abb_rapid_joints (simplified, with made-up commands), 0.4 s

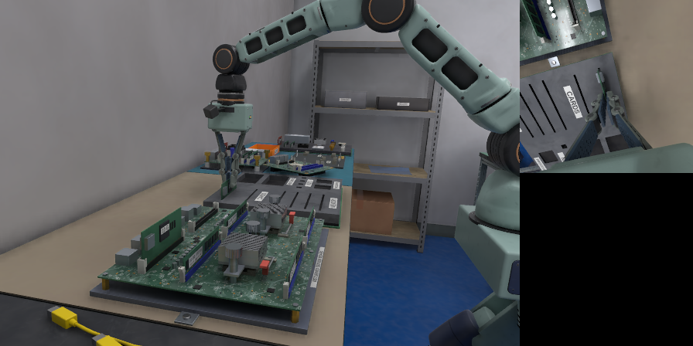R joints 0 42 -14 71 10 69 76, 624 -89 39, 0 0 -100, 100 0 0, 5. Torso joints 271. Base. Camera 354 792 252, 21 -96 -21, -97 -22 3
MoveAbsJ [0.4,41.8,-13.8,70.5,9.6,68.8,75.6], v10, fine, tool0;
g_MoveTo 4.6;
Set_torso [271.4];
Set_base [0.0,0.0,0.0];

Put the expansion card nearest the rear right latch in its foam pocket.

g_MoveTo 17.0;
